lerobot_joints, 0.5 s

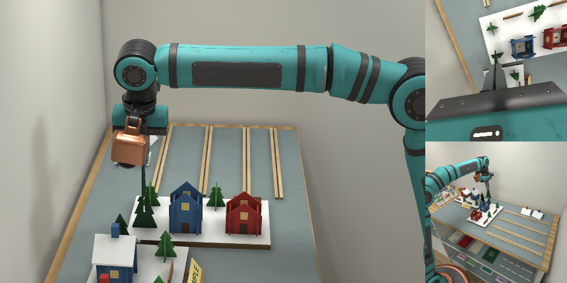R joints 16 13 78 -9 89 -91, 754 -234 201, -4 -14 -99, -97 26 0, 2. Base. Camera 916 1109 893, -21 -88 -44, -98 22 2
{"j1.pos": 16.0, "j2.pos": 13.1, "j3.pos": 77.7, "j4.pos": -8.6, "j5.pos": 88.9, "j6.pos": -90.8, "grip.pos": 2, "forward.pos": 0.0, "left.pos": 0.0, "turn_left.pos": 0.0}

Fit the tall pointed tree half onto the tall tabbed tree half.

{"j1.pos": 16.0, "j2.pos": 13.0, "j3.pos": 79.2, "j4.pos": -8.7, "j5.pos": 87.5, "j6.pos": -90.6, "grip.pos": 0, "forward.pos": 0.0, "left.pos": 0.0, "turn_left.pos": 0.0}
